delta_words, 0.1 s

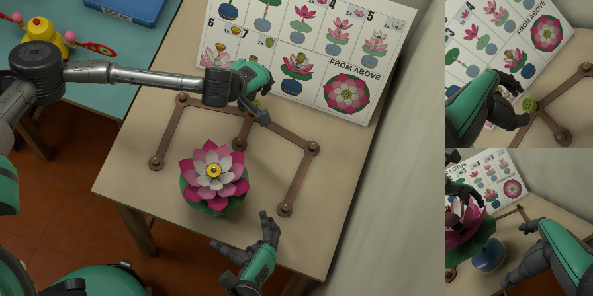R 43 1279 308, -41 53 74, 88 1 48, 96, tips 15 -12 123, 23 106 124, 6 106 125, -10 40 66, -21 39 60. L 73 1255 596, 0 100 0, -64 0 -77, 41, tips 15 -19 124, 23 -75 125, 6 -75 125, -10 -40 66, -22 -39 59. Base. Camera 1343, 1 93 36, 100 -1 0

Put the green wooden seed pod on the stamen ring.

R left 2 down 3 away 4t500500500i500500500r500500500l500500500 L right 1 down 5 tipaway 0 open 1t500500500i500500500m500500500r500500500l501500499 B500500500
